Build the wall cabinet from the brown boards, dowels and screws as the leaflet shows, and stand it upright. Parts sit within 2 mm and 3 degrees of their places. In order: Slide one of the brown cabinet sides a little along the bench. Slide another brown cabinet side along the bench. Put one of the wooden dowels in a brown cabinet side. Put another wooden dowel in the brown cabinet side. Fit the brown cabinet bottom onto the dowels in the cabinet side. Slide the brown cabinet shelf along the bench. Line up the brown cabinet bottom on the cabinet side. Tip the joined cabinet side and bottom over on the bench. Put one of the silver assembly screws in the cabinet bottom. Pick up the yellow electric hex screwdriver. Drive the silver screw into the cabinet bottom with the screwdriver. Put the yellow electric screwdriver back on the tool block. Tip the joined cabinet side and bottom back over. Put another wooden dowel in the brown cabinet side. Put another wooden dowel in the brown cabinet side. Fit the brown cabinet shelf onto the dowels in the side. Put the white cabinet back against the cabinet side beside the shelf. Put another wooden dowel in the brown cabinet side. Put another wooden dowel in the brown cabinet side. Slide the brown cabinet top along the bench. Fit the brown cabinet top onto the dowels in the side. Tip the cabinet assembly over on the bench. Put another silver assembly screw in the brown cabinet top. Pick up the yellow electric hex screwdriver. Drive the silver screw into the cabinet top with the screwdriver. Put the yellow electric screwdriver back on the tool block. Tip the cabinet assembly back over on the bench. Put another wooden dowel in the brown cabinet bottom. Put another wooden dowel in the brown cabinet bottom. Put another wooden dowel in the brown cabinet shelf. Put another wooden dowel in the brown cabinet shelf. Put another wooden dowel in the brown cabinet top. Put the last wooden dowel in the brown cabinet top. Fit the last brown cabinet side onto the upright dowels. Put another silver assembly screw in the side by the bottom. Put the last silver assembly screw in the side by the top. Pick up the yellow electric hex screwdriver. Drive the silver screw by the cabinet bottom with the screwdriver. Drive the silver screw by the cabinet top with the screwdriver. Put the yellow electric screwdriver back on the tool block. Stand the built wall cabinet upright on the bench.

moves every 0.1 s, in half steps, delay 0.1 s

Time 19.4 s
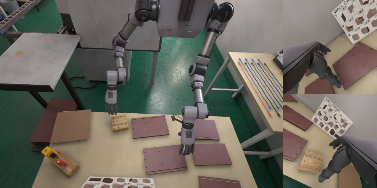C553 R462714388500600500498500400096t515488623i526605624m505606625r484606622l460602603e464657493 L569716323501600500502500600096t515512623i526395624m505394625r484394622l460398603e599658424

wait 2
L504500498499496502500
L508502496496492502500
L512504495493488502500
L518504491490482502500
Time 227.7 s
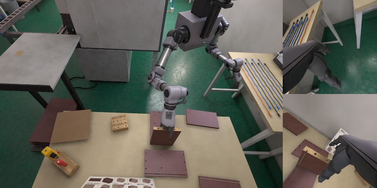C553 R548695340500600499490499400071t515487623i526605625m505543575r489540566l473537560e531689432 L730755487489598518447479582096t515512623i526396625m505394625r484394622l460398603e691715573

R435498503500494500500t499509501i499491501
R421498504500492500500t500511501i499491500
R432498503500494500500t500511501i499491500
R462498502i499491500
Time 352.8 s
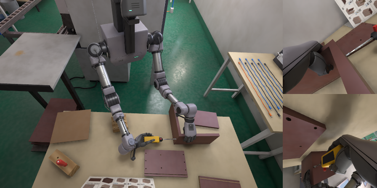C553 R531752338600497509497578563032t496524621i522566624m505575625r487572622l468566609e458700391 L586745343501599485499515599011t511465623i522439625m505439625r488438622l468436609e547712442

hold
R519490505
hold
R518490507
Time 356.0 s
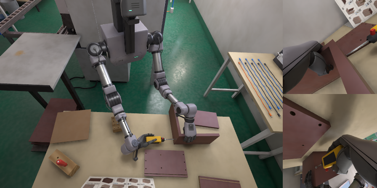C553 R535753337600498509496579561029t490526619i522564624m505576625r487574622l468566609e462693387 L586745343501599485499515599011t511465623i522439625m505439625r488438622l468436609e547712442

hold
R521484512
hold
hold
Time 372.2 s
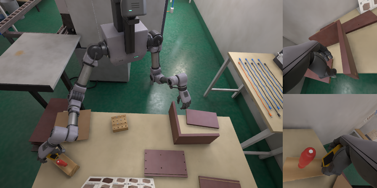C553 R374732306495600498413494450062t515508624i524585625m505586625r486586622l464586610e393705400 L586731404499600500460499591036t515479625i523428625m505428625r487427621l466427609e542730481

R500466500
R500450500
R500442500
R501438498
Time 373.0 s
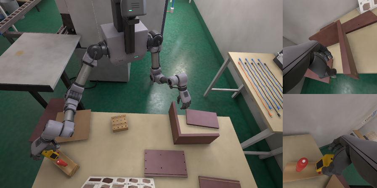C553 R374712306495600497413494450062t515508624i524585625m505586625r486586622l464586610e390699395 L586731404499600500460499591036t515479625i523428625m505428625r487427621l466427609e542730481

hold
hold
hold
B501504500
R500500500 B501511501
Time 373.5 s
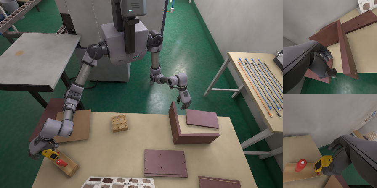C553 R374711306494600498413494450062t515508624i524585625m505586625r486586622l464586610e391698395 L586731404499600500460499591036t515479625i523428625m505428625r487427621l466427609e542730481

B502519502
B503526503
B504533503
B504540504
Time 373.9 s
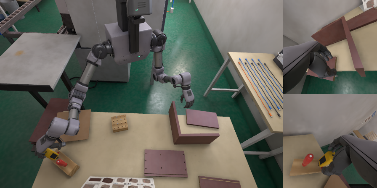C553 R385711309495600498414494450062t515508624i524585625m505586625r486586622l464586610e402698397 L597731408499600500459499591036t515479625i523428625m505428625r487427621l466427609e552730484

B505546505
B505552505
B506556506
B507562506
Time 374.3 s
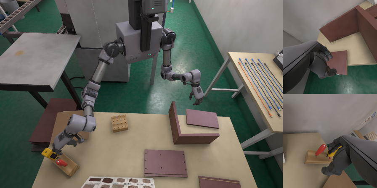C553 R409711314495600497415494448062t515508624i524585625m505586625r486586622l464586610e424698403 L619731416499600500458499591036t515479625i523428625m505428625r487427621l466427609e573730492

B507565507
B507569507
B507569507
B507571507
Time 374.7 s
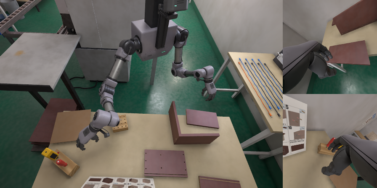C553 R441711322495600497416494447062t515508624i524585625m505586625r486586622l464586610e454698410 L648731428499600500456499590036t515479625i523428625m505428625r487427621l466427609e601730503

B507571507
B508571507
B508570507
B507568507
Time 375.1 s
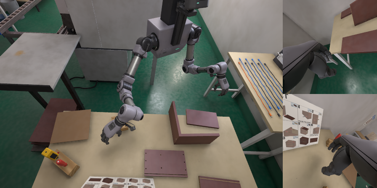C553 R474711330495600497417494445062t515508624i524585625m505586625r486586622l464586610e485698419 L679731441499600500454499589036t515479625i523428625m505428625r487427621l466427609e630730515

B506565507
B506562506
B506558506
B506552506
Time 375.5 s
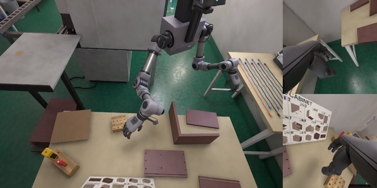C553 R503711339495600497418494443062t515508624i524585625m505586625r486586622l464586610e512698428 L706731454499600500452499588036t515479625i523428625m505428625r487427621l466427609e655730527

B505546505
B504541504
B504535503
B503528503
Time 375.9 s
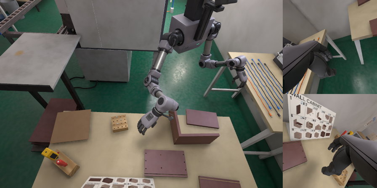C553 R522711345495600497419494442062t515508624i524585625m505586625r486586622l464586610e530698434 L724731462499600500451499587036t515479625i523428625m505428625r487427621l466427609e672730534

B502520502
B501512501
hold
hold
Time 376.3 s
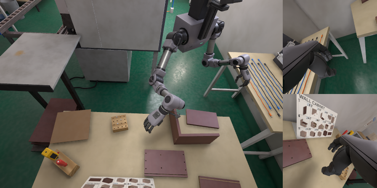C553 R529711347495600497419494442062t515508624i524585625m505586625r486586622l464586610e536698436 L729731465499600500451499587036t515479625i523428625m505428625r487427621l466427609e678730537

hold
hold
hold
R528504500502492504500t500503500i500498500m500498500r500498500l500499500
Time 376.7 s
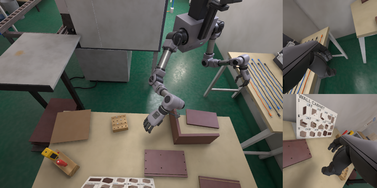C553 R528711346495600497419494442062t515508624i524585625m505586625r486586622l464586610e536698436 L729731465499600500451499587036t515479625i523428625m505428625r487427621l466427609e677730537

R559508498505484507500t500506500i499495500m500495500r500495500l501496500
R586512497507478511500i499495500m500492500l502493500
R598514499508476512500t500505500i500495500m500495500r500495500l501496500
R606516498510474513500t500504500i500495500m500495500r500495500l501497500
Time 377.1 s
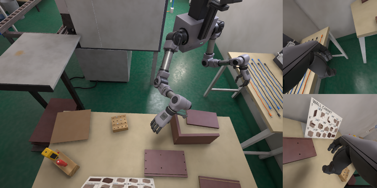C553 R544713346488599500429492430050t515514624i523580625m505579625r486581622l465580610e551704435 L729731465499600500451499587036t515479625i523428625m505428625r487427621l466427609e677730537

R603516498508472512500t500504500i500496500r500495500l501497500
R606516498507472514500t500505500m500499500
R602514500507474514500t502524495i499488498m500494499
R603516498510474513500t500501500i500499500m500499500
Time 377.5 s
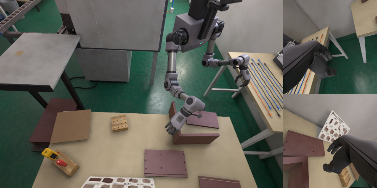C553 R566716345478597503445490417035t515524623i523573625m505575625r487576622l466577610e571707435 L729731465499600500451499587036t515479625i523428625m505428625r487427621l466427609e677730537

R605516496510472513500
R603516498508472512500
R602516500508472512500
R605516499508472512500
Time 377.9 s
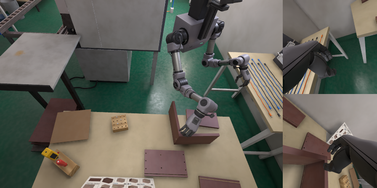C553 R588719345467594504465492407041t515519624i523575625m505575625r487576622l466577610e589705437 L729731465499600500451499587036t515479625i523428625m505428625r487427621l466427609e677730537

R603514498508474512500
R603516498508474512500
R603516498508472512500
R602516500508472512500
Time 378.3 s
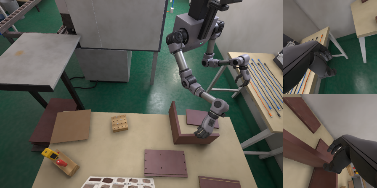C553 R610722344457590502485496401041t515519624i523575625m505575625r487576622l466577610e604700439 L729731465499600500451499587036t515479625i523428625m505428625r487427621l466427609e677730537

R599514500507474511500
R584512500505478509500
R561510502505484507500
R531506500502492504500
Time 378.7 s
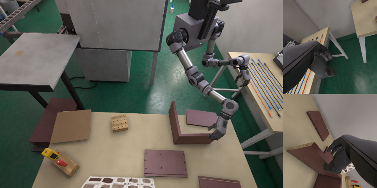C553 R628725344450587499502500400041t515519624i523575625m505575625r487576622l466577610e614692439 L729731465499600500451499587036t515479625i523428625m505428625r487427621l466427609e677730537

hold
hold
hold
R500500500
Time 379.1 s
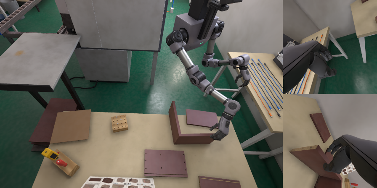C553 R629725344450586499503500400041t515519624i523575625m505575625r487576622l466577610e614691439 L729731465499600500451499587036t515479625i523428625m505428625r487427621l466427609e678730537

R500502500
R493512499
R484524500
R477536499
R474542499501500498500
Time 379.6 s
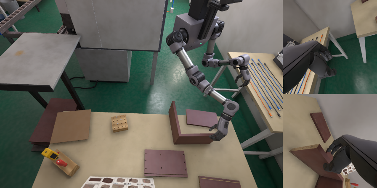C553 R627729344450586499502500400041t515519624i523575625m505575625r487576622l466577610e612694440 L729731465499600500451499587036t515479625i523428625m505428625r487427621l466427609e678730537

R474544499
R474542499
R477536499
R483526499
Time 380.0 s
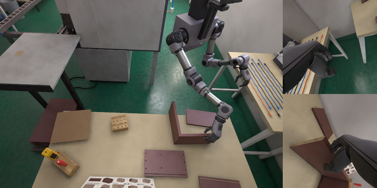C553 R622738344450587499502501400041t515519624i523575625m505575625r487576622l466577610e608698441 L729731465499600500451499587036t515479625i523428625m505428625r487427621l466427609e678730537

R493514499
hold
R500500500
Rt500501500i500499500m500499500r500498500
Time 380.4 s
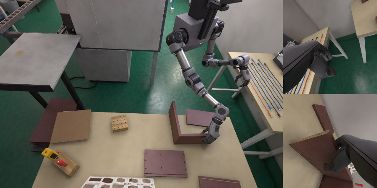C553 R620740344450587499502500400041t515519624i523575625m505575625r487576622l466577610e608699441 L729731465499600500451499587036t515479625i523428625m505428625r487427621l466427609e678730537

Rt500504500i500496500m500496500r500495500l501497500
Ri500496500
Rt500504500i500496500m500496500r500495500l501497500
Ri500496500m500496500r500495500l501497500
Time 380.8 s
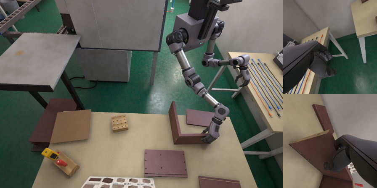C553 R620740344450587499502500400033t515523624i523571625m505571625r487570622l466574610e608699441 L729731465499600500451499587036t515479625i523428625m505428625r487427621l466427609e678730537

Rt500503500i500496500m500496500r500495500l501496500
Rt500503500i500496500m500496500r500495500l501496500
Rt500503500i500496500m500496500r500495500l501496500
Rt500503500i500496500m500496500r500495500l501495500
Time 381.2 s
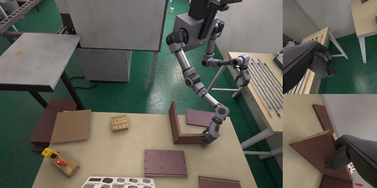C553 R620740344450587499502500400025t515526624i522566625m505566625r488564622l467569610e608699441 L729731465499600500451499587036t515479625i523428625m505428625r487427621l466427609e678730537

Rt500503500i500495500m500496500r500495500l501494500
Rt500503500i500495500m500496500r500499500l501494500
Rt500503500i500495500m500496500l501494500
Rt500504500i500495500m500496500l501493500
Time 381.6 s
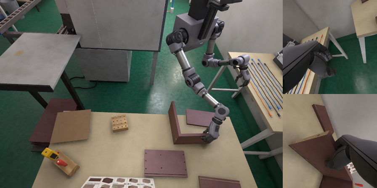C553 R620740343450587499503500400017t515529624i522560626m505561625r488561622l469561610e608699441 L729731465499600500451499587036t515479625i523428625m505428625r487427621l466427609e678730537

Rt500499500i500500499m500495500l501493499
Rt502521493i499489496m500495498r500497499l500497499
Rt506543479i498478490m500491495r500494498l500496499
Rt509555462i498471484m500486492r501492497l500496499
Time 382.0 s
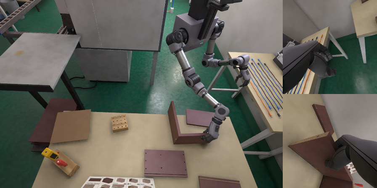C553 R620740344450587499503501400012t514531624i521557625m505558625r488559621l470558609e608699441 L729731465499600500451499587036t515479625i523428625m505428625r487427621l466427609e678730537

Rt510553463m500486492l500496499
Rt510554463i497469483m500484492l500495499
Rl500495499
Rt511553463l500495499
Rl500495499
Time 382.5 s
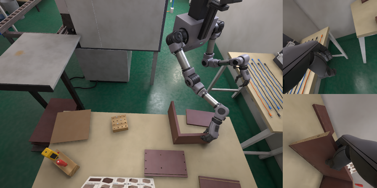C553 R620740344450587499503501400011t514532624i521558625m505558625r488559621l470558609e608699441 L729731465499600500451499587036t515479625i523428625m505428625r487427621l466427609e678730537

R503500500l500495499
Rl499495499
Rl499494498
Rl499494498
Rt511553462l499495499
Rl499496499
R500494500500500497500l499496499
R494488500498500493500l499495499
R486478498499500489500t511553463i497468482m500483491l499496499
R477468496500500484500l498496499
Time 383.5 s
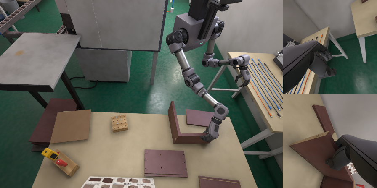C553 R619739344454589499503500400011t514532623i521558625m505559625r488559621l470559610e606701442 L729731465499600500451499587036t515479625i523428625m505428625r487427621l466427609e678730537

R465460495501502477500l498495499
R457454495500502472500l498496499
R447452492500504469500l498496499
R438448490501504464500l498496499
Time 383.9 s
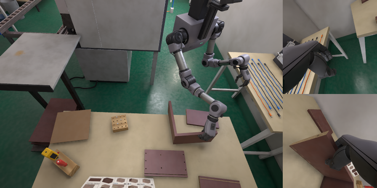C553 R612731343470596499503500400011t515532623i521558625m505558625r488559621l470558609e596705441 L729731465499600500451499587036t515479625i523428625m505428625r487427621l466427609e678730537

R431450489501504464500l498497499
R427454488501504464500l498497499
R425462490501504464500l498497499
R424468491501504464500l497498500
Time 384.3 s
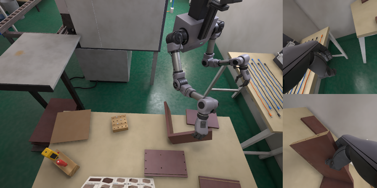C553 R599722341497600500501500400011t515532624i521558625m505558625r488558621l470558609e577707436 L729731465499600500451499587036t515479625i523428625m505428625r487427621l466427609e678730537

R418474492501504462500l497499500
R418480492501504464500i497467481l497499500
R414486493501504464500l500498500
R416492495501504462500
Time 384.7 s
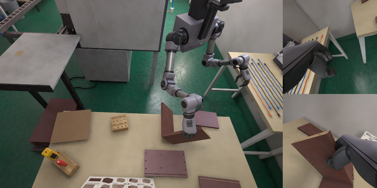C553 R584716340523597499499500400011t516532624i521558625m505558625r488557620l470557609e549705436 L729731465499600500451499587036t515479625i523428625m505428625r487427621l466427609e678730537

R414498496501504462500
R412502496501504462500
R414508496500504463500r500497499l500498500
R416514497500504463500
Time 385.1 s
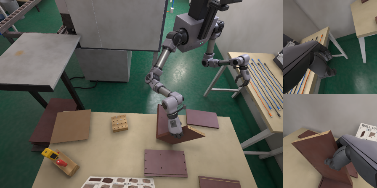C553 R567714340549587498497500400011t516532624i521558625m505557625r488557620l470556609e519693443 L729731465499600500451499587036t515479625i523428625m505428625r487427621l466427609e678730537

R418520499500504463500
R418524499500504463500r500496499l500497499
R423528498500504466500
R433528499499504467500
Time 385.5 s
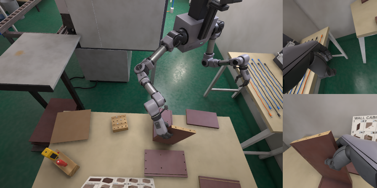C553 R552717341571571497496500400011t515532624i521557625m505558625r488558621l470557609e505680448 L729732465499600500451499587036t515479625i523428625m505428625r487427621l466427609e678730537

R443526496500504472500i497469482r500494498
R450522497501504477500
R463518498499502483500
R471514497500502487500
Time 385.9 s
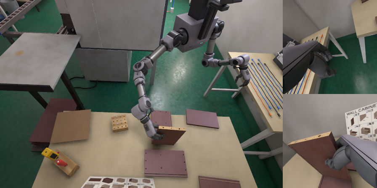C553 R541722341583555496496500400011t514532624i521557625m505558625r488558621l470558610e506680446 L729731465499600500451499587036t515479625i523428625m505428625r487427621l466427609e678730537

R480510496501502490500
R486506498
R490506499501502498500
R492506501t508546474i498475488m500488494r500495498l500497499
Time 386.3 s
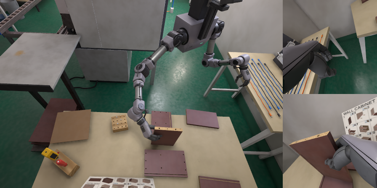C553 R539724340587549496495499400011t515531624i521557625m505558625r488558621l470557609e508681445 L729731465499600500451500587036t515479625i523428625m505428625r487427621l466427609e678730537

Rt502517495i499491497m500496498r500499500l500499500
Rt499500500i500501500m500501500r500501500l500501500
Rt499500500
Rt499500500m500501500r500501500l500501500
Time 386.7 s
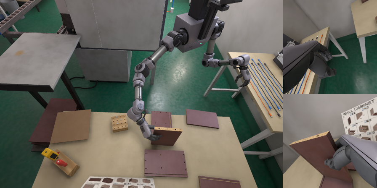C553 R538724340587549495495499400015t515529624i521559626m505559625r488559621l470558609e508681445 L729731465499600500451499587036t515479625i523428625m505428625r487427621l466427609e678730537

Rt500500499i500500499r500501500l500501500
Rt500498499i500502500m500503500r500503500l499503500
Rt500496499i501507500m500506500r499506500l498508500
Rt500494500i501510500m500509500r499509500l498511500
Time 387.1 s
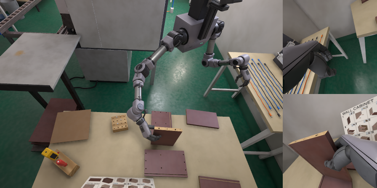C553 R538724341587549495495500400019t515528624i522561625m505562625r488561621l469560609e508681445 L729731465499600500451499587036t515479625i523428625m505428625r487427621l466427609e678730537

Rt500493501i501511500m500510500r499511500l498512500
Rt500493501i501509500m500510500r499510500l498510500
Rm500506500
hold
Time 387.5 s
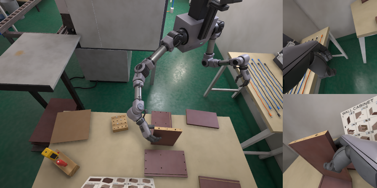C553 R538724341587549495495500400039t515519624i523574625m505574625r487574622l466575610e508681445 L729731465499600500451499587036t515479625i523428625m505428625r487427621l466427609e678730537

hold
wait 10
R497500500
hold
hold
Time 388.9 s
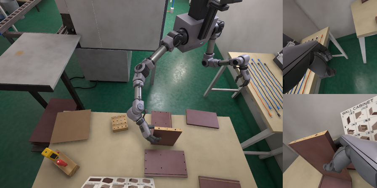C553 R537724341587550495495500400042t514518625i523575625m505575625r487576622l466576609e508681445 L729731465499600500451499587036t515479625i523428625m505428625r487427621l466427609e678730537

hold
R480490502
R460478501
R450472500
R452472501
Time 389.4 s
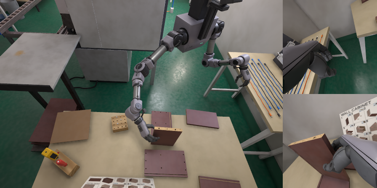C553 R532721341587550495495500400042t514518625i523575625m505575625r487576622l466576609e507678444 L729731465499600500451499587036t515479625i523428625m505428625r487427621l466427609e678730537

R453472503
R458476504
R472484502
hold
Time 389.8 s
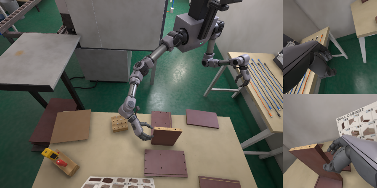C553 R522716341587549495495500400042t514518625i523575625m505575625r487576622l466576609e506674443 L729731465499600500451499587036t515479625i523428625m505428625r487427621l466427609e678730537

hold
hold
hold
hold
B502499496
